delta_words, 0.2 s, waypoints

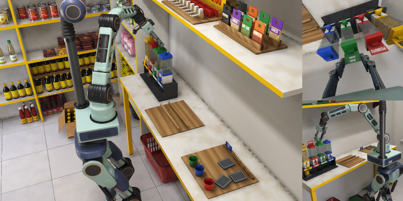R 28 861 1980, 55 81 20, -34 0 94, 57. Base. Camera 1226, -2 56 83, 100 3 0

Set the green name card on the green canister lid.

R down 8 tipaway 0 close 4 B500500500
